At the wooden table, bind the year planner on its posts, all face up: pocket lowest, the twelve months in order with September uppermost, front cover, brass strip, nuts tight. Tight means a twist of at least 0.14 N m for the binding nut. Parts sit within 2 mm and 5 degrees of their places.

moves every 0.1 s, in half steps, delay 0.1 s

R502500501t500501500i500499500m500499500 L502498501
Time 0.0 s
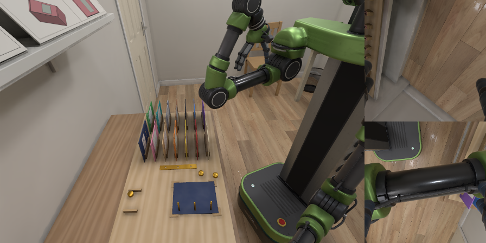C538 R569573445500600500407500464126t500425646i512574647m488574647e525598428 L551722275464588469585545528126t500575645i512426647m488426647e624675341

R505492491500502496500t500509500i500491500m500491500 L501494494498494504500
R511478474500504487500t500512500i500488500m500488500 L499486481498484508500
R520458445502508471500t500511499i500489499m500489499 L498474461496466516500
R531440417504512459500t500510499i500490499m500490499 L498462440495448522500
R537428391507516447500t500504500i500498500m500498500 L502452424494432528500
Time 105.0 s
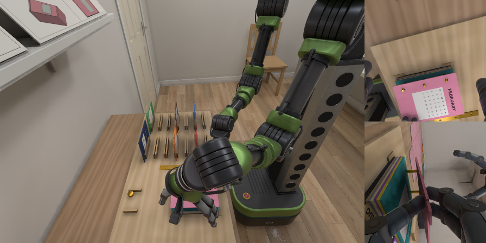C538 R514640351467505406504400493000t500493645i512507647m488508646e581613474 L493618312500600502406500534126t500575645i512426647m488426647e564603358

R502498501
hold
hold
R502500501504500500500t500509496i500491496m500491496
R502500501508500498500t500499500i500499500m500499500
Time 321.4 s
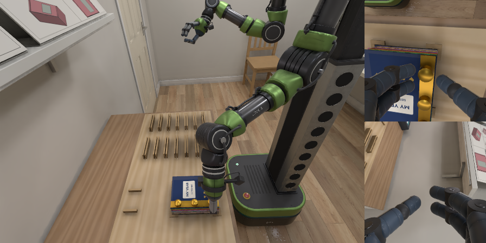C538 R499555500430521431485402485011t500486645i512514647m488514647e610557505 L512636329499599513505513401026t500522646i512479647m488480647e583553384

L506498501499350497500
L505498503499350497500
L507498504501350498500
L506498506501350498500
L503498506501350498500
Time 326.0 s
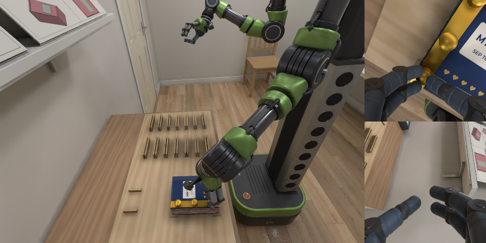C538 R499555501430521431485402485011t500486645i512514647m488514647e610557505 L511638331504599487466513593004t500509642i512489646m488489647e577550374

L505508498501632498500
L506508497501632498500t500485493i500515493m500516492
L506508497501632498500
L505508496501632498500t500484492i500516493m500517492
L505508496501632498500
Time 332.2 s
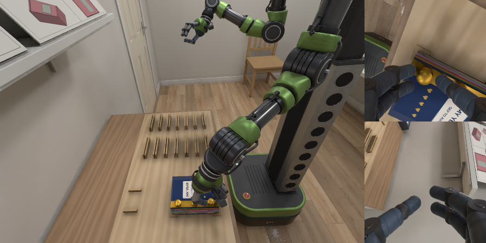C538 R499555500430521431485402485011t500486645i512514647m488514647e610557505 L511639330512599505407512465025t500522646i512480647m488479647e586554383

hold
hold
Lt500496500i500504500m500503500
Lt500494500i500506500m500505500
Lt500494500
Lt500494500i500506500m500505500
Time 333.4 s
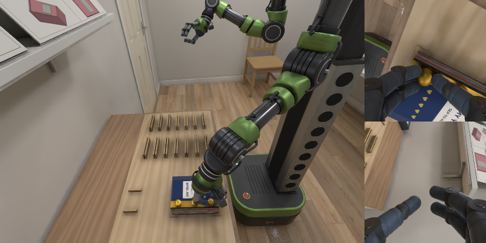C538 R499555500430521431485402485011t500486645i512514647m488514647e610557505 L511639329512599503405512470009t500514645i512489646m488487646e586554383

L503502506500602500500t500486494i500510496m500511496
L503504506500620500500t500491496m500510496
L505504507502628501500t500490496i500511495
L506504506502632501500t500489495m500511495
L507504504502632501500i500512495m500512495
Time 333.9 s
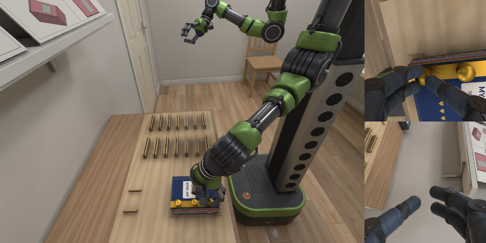C538 R498555500430521431485402485011t500486645i512514647m488514647e610557505 L511639330512599495407513535003t500508643i512489646m488487646e583553379

L507506504503632499500t500488495
L508506502501632498500t500487494i500513494m500513494
L509508500501632498500
L509508500501632498500t500486493i500515493m500514494
L508508498501632498500
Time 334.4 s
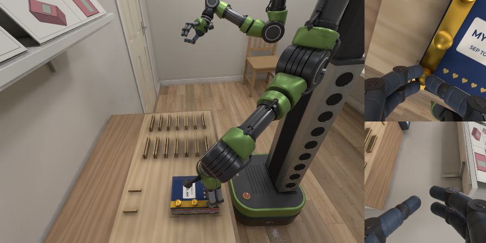C538 R499555501430521431485402485011t500486645i512514647m488514647e610557505 L511639331502599487475513596003t500508643i512489646m488487646e575549373

L507508495501632498500t500484492i500516492m500516493
L507508495501632498500
L506508494499632497500
L506508494499632497500
L504508493499632497500
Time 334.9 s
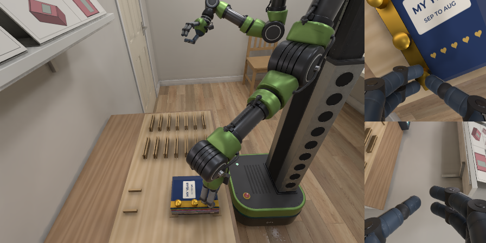C538 R499555501430521431485402485011t500486645i512514647m488514647e609557505 L512639331490599491571513569003t500508642i512489646m488487646e568545370

L502508492499632497500
L500508491498632499500
L500508491498632499500
L498508492498632499500
L497508494498632499500
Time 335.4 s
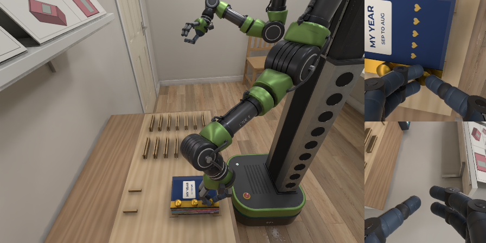C538 R499555501430521431485402485011t500486645i512514647m488514647e609557505 L513639330487599503598513482003t500508642i512489646m488487646e569547375

L497508494498632499500
L494508494497632501500
L493508496497632501500
L494508499497632501500
L494508499499632502500
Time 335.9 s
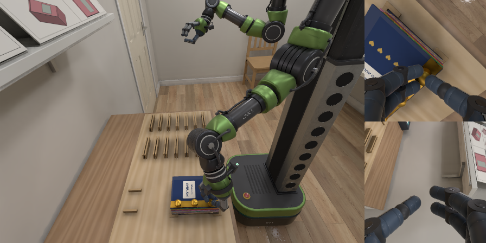C538 R499555500430521431485402485011t500486645i512514647m488514647e609557505 L513639329495599512542513410003t500508642i512489646m488487646e577551381

L495508502499632502500
L495508504499630502500
L497508505498616504500
L499508506498596504500
L499508506498564504500
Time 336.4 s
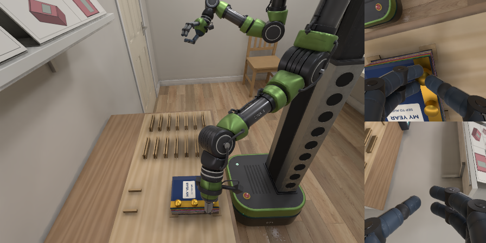C538 R499555500430521431485402485011t500486645i512514647m488514647e609557505 L512639329506599511455513412003t500508642i512489646m488487646e584554384

hold
hold
hold
hold
hold
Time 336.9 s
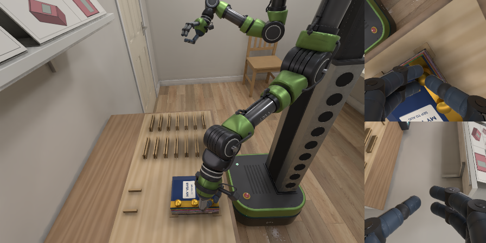C538 R499555500430521431485402485011t500486645i512514647m488514647e609557505 L511639329507599509437512423003t500508642i512489646m488487646e585554384

L502506505t500485493i500515493m500515493
L502504505t500495498i500506497m500507497
L502500505t500508502i500495500m500497500
L502496505500496500500t500513503i500491500m500493500
L503490504500476500500t500515504i500490501m500491501
L503486499500450500500t500513503m500494501
L504486497500414500500t500504500i500497500
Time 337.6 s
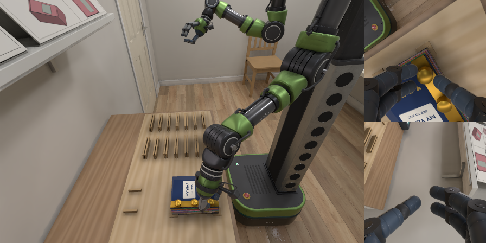C538 R498555500430521431485402485011t500486645i512514647m488514647e609557505 L511638329506599510447512416026t500523646i512480647m488480647e586554385

L505490496500384500500t500499500
L506494497500364500500
L505496498500354500500t500498500
L505498498498350499500
L506498501499350497500
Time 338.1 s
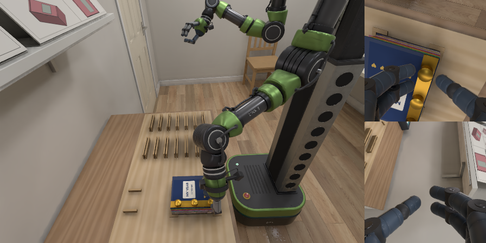C538 R499555500430521431485402485011t500486645i512514647m488514647e610557505 L512637329496599513527513405026t500522646i512479646m488479647e581553383

L505498503499350497500
L506498506501350498500
L506498506501350498500
L505498507501350498500
L503498506503350499500
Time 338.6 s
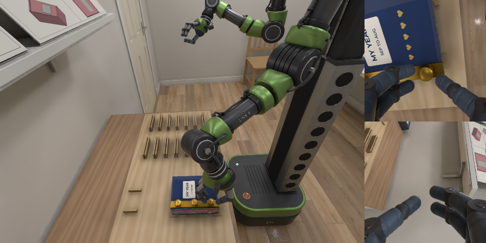C538 R498555500430521431485402485011t500486645i512514647m488514647e610557505 L512637330487599502597513480025t500522646i512479646m488479647e571548376

L501498507503350499500
L501498507503350499500
L499496506503350499500
L500498504503350499500
L498498504504350502500
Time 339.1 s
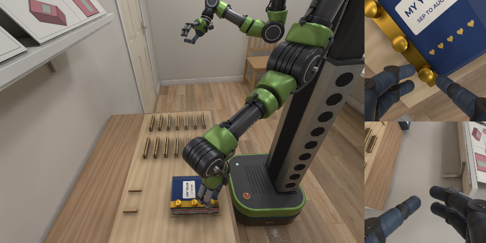C538 R498555500430521431485402485011t500486645i512514647m488514647e610557505 L512637330492599489562513577025t500522646i512479646m488479647e569546371

L498498504502350501500
L496498503501348503500
L497498501501348503500
L497498501501348503500
L498498499501350503500
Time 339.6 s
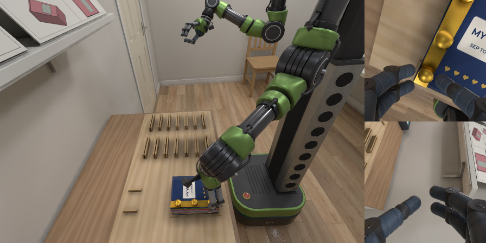C538 R499555500430521431485402485011t500486645i512514647m488514647e610557505 L511637330506599488459513590025t500522646i512479646m488479647e576549373

L499500497501350503500
L499502497499350502500
L502506496499352502500
L502506496498368504500
L501506498498390504500
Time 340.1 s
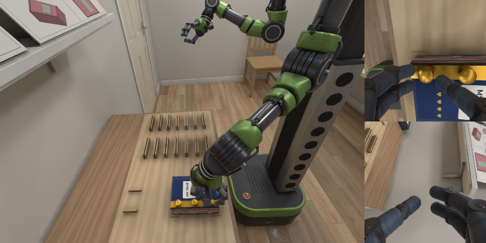C538 R499555500430521431485402485011t500486645i512514647m488514647e610557505 L511638330514599501401514505025t500522646i512479646m488479647e584553380

L501506498496428503500
L502508501
L502506501
hold
hold
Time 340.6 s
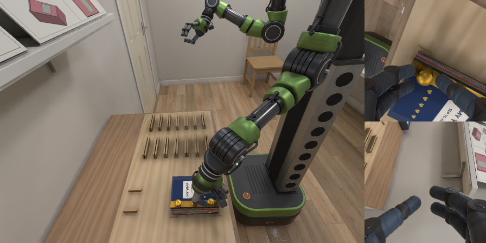C538 R498555500430521431485402485011t500486645i512514647m488514647e610557505 L511639330512599504407512465025t500522646i512479646m488479647e586554383

L502500501
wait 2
Lt500494500i500504501m500506500
hold
Lt500494500i500505500m500506500
Lt500499500i500506500m500506500
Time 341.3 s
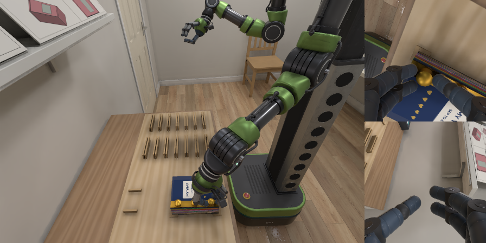C538 R499555500430521431485402485011t500486645i512514647m488514647e610557505 L511639330512599504407512465017t500517646i512482647m488484647e586554383

Li500506500m500506500
Li500506499m500501499
L502498501500508500500t500494498i500503498m500504498
L500498500500528500500t500484494i500508496m500510496
L499500502500558500500t500480491i500511495m500513494
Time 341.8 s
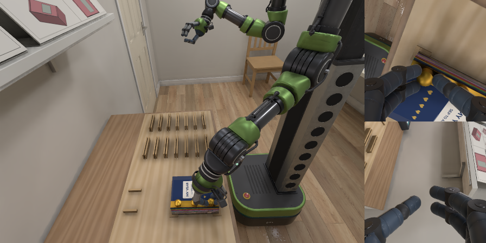C538 R499555500430521431485402485011t500486645i512514647m488514647e610557505 L511639330512599504406512468013t500517646i512487646m488487647e586554383

L501500503500590500500t500482492m500513495
L503502506500612500500t500490496i500507498m500511496
L503504506500624500500i500507497
L506504506502630501500t500493498i500508497
L506504506502632501500t500492497i500509496m500512495
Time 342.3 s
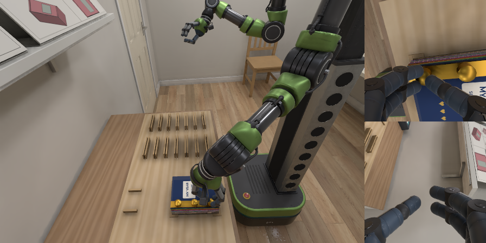C538 R499555500430521431485402485011t500486645i512514647m488514647e610557505 L511639330512599495407513535003t500508642i512489646m488488647e583553380

L507506504502632501500t500491496
L507506504503632499500t500490496i500510496m500513495
L508506502501632498500
L507508499501632498500t500489495i500511495m500514494
L507508499501632498500
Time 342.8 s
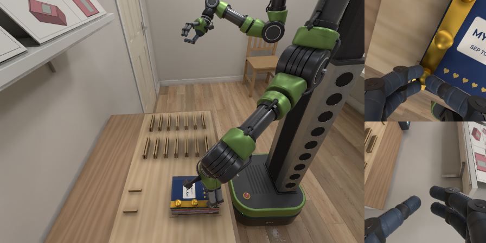C538 R499555501430521431485402485011t500486645i512514647m488514647e610557505 L511639331502599487476513596003t500508642i512489646m488488647e576549373

L508508498501632498500t500487494i500512494m500515493
L506508497501630498500
L506508497501630498500t500486493i500513493m500516492
L506508494499632497500
L506508494499632497500t500484493i500514493m500518492
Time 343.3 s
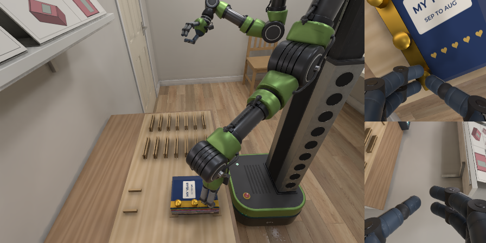C538 R499555501430521431485402485011t500486645i512514647m488514647e609557505 L512639331491599491564513576003t500509642i512490646m488488647e569545370

L504508493499632497500
L504508493498632499500
L501508494498632499500
L501508494498632499500
L499508493498632499500
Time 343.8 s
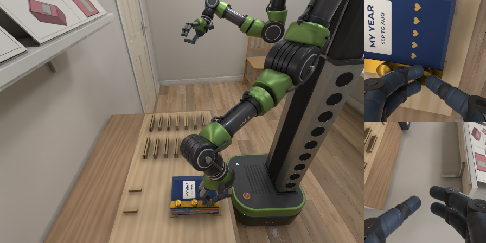C538 R499555501430521431485402485011t500486645i512514647m488514647e609557505 L513639330487599503598513482003t500508642i512490646m488488647e569547374

L498508495498632499500
L496508495497632501500
L496508495497632501500
L495508497497632501500
L494508499497632501500
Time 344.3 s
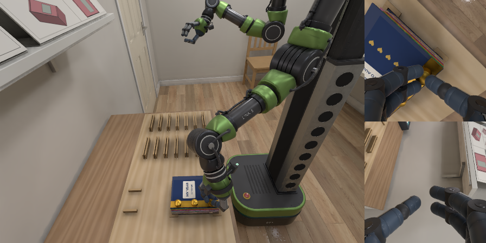C538 R499555500430521431485402485011t500486645i512514647m488514647e609557505 L512639329494599511551513415003t500508642i512489646m488488647e575550379

L495508502497634501500
L498508504500634500500
L502508505499626502500
L504508505499608502500
L506508506497582501500
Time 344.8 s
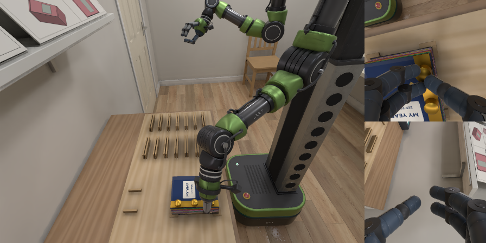C538 R498555500430521431485402485011t500486645i512514647m488514647e609557505 L510639329506599512455513412000t500507642i512485647m488496644e584554384

L509508505497548501500
Li500519492m500506496
hold
hold
hold
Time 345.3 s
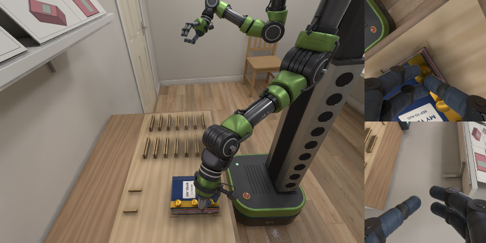C538 R498555500430521431485402485011t500486645i512514647m488514647e610557505 L511639329507599509438511423000t500507642i512486646m488500642e585554384

Lt500486492i500518492
L507504504t500492496i500513495m500499500
L507500504t500504500i500502498m500488503
L507494504t500514503i500493500m500480504
L508484502t500516504i500491501m500478505
L506476501t500514503i500491501m500479505
L502476501t500506501i500496501m500492502
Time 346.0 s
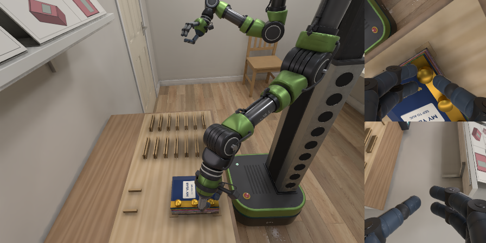C538 R499555500430521431485402485011t500486645i512514647m488514647e610557505 L511637329507599509438512423026t500522645i512479647m488479646e587554385

Lt500501500i500499500m500499500
hold
L502498501
hold
hold
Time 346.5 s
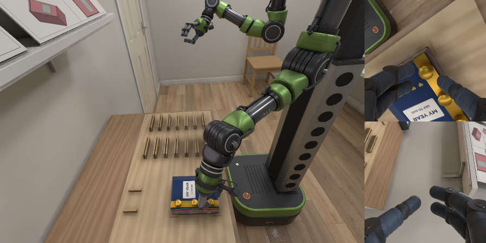C538 R498555500430521431485402485011t500486645i512514647m488514647e610557505 L511635329508599509438512423029t500524646i512478647m488477647e587554385

L503500499500488500500
L503502499499470502500
L504504502497446501500
L504506502495424502500
L504508500495408502500
L503508499495404502500
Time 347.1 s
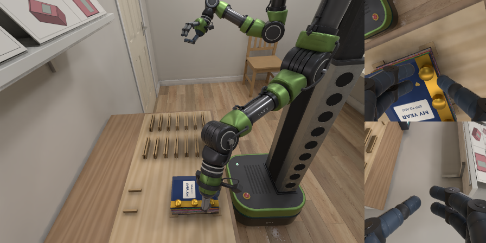C538 R499555500430521431485402485011t500486645i512514647m488514647e610557505 L512636330504599510466511407029t500524646i512478647m488478647e585554385

L503508499495414502500
L501508498495432502500
L502512501496458500500
L502516501498478499500
L502514501
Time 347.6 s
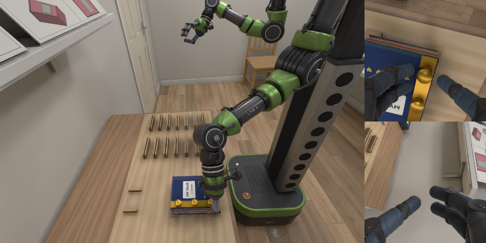C538 R498555500430521431485402485011t500486645i512514647m488514647e610557505 L512638329498600507515507401029t500524646i512478647m488478647e581553384

hold
hold
hold
Lt500496500i500504500m500504500
Lt500495500i500505500m500505500
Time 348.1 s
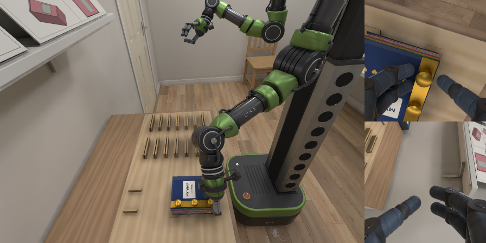C538 R499555500430521431485402485011t500486645i512514647m488514647e610557505 L512640329499600507518507402029t500523646i512478647m488478647e579552383

Lt500495500i500505500m500505500
Lt500495500i500505500m500505500
Lt500495500i500505500m500505500
Lt500495500i500505500m500505500
Lt500500499i500501500m500505500
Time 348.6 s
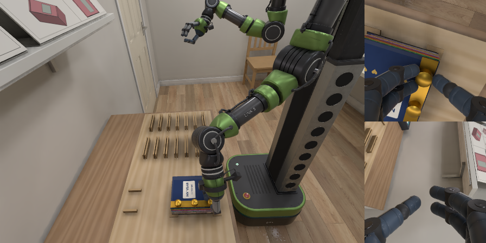C538 R499555500430521431485402485011t500486645i512514647m488514647e610557505 L512640329499600507518507402015t500517646i512485647m488485647e579552383

L502500501500506500500t500491496i500507497m500506497
L502500501500512500500t500483492i500514494m500512495
L502498501499522502500t500476488i500519491m500516492
L502498501499528502500t500477489i500518492
L502498501500532500500t500481492i500517493m500513495
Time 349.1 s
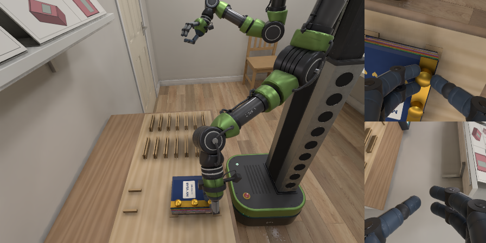C538 R498555500430521431485402485011t500486645i512514647m488514647e610557505 L512641329499600507508507401010t500514644i512485647m488488645e581553384

L504498502500534500500t500480491i500518492m500513494
L504498502500534500500t500479490i500519492m500514494
L502498501499532502500m500515493
L501498503499526502500i500517492
L501498503500518500500
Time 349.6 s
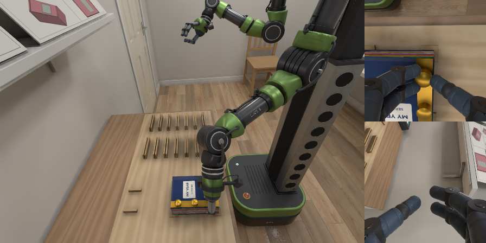C538 R498555500430521431485402485011t500486645i512514647m488514647e610557505 L512641329501600507485507401010t500514644i512486646m488488645e583554385

L504498502500510500500
hold
hold
Li500519491m500513494
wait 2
Lt500489496i500510497m500507498
Lt500499500i500500501m500501500
L504496502t500501500i500499500m500499500
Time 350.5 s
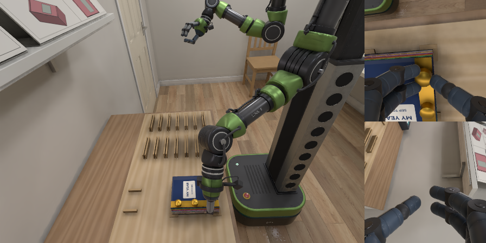C538 R498555500430521431485402485011t500486645i512514647m488514647e610557505 L512641329501600507481507402011t500514644i512485647m488488646e584554385

Lt500503500i500498500m500498500
Lt500503499i500497499m500496499
Lt500508500i500491500m500491500
Lt500516500i500487499m500482500
Lt500512501i500489500m500485501
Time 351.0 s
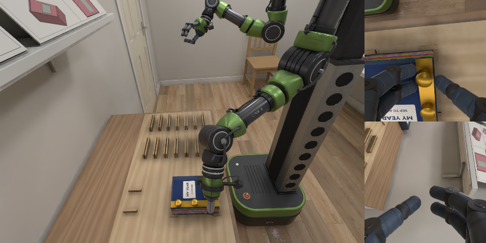C538 R499555500430521431485402485011t500486645i512514647m488514647e610557505 L512640329501600507481507402025t500522645i512478647m488481646e584554385

Lm500492501
hold
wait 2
L502492501
L502484501
L502470501
